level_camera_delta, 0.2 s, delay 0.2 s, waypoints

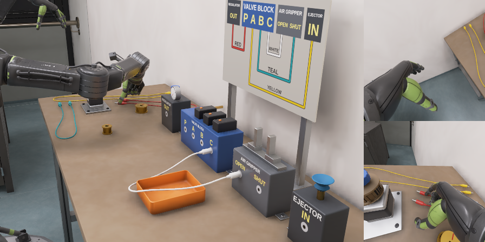R -239 473 1504, -42 91 5, 12 0 99, 46, tips 15 5 122, 15 88 123, 6 43 74, -10 40 66, -22 39 59. L -593 222 1785, 0 100 0, -82 0 -57, 96, tips 15 12 123, 21 -106 124, 4 -106 125, -13 -107 122, -28 -104 102. Base. Camera 508, 0 36 93, 100 0 0

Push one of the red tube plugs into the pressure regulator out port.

R490522497500499500500t500500500i500500500m500500499r500500500l500500500 L500500500500500500500 B500500500
